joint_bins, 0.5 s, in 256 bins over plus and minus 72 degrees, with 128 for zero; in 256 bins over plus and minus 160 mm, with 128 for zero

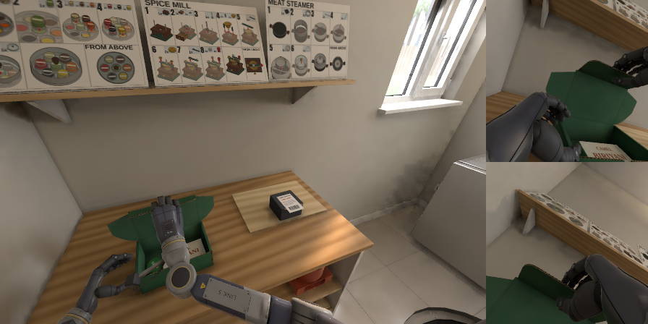R joints 2 36 -58 79 -76 -46 97, 632 71 251, 92 17 -34, 34 2 94, 19, tips 15 30 124, 21 64 125, 4 64 126, -13 63 122, -28 62 109. L joints 19 7 1 81 90 -49 -36, 568 180 105, 47 -81 -35, -85 -30 -44, 49, tips 16 -16 123, 21 -80 125, 4 -79 126, -12 -80 122, -27 -82 109. Torso joints 644. Base. Camera 117 -31 673, 83 -29 -48, -33 -94 0

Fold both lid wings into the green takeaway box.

131 123 126 143 138 125 111 133 128 122 128 128 133 128 128 134 128 128 136 128 128 136 128 128 128 128 128 128 128 128 140 128 127 128 128 128 128 128 128 128 128 128 128 128 128 128 128 128 128 128
